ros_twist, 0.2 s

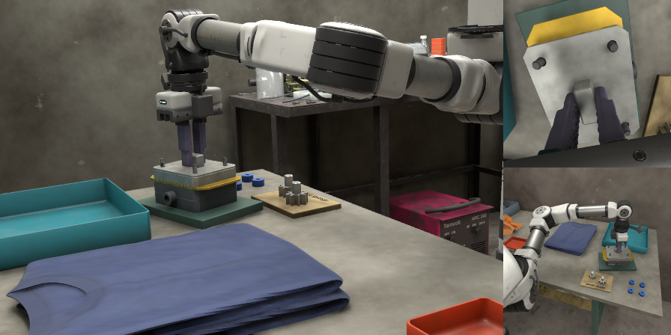R 739 -77 98, 1 -1 -100, -76 -65 0, 18. Base. Camera 696 1056 328, -5 -97 -22, -100 6 -6

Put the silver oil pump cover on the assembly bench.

twist: {linear: {x: 0.001, y: 0.001, z: 0.012}, angular: {x: 0.00, y: 0.00, z: 0.00}}
gripper: {position: 0.000}
cmd_vel: {linear: {x: 0.000, y: 0.000}, angular: {z: 0.00}}
